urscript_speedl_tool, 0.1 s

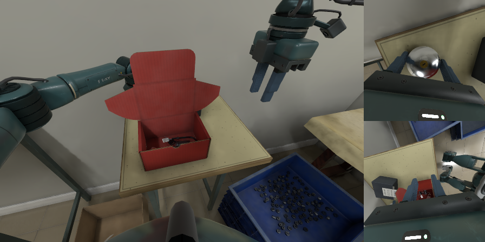R 192 178 311, -1 100 1, 23 1 -97, 35. L -168 385 566, 9 94 33, 96 1 -28, 81. Base. Head 0 41. Camera 400, 0 66 75, 100 0 0

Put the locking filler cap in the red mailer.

speedl(in_tool([0.000, 0.000, 0.000, 0.00, 0.00, 0.00]), a=5) # right
rq_move(175) # right
speedl(in_tool([0.000, 0.000, 0.000, 0.00, 0.00, 0.00]), a=5) # left
rq_move(99) # left
set_base([0.000, 0.000, 0.00])
set_head([0.00, 0.00])
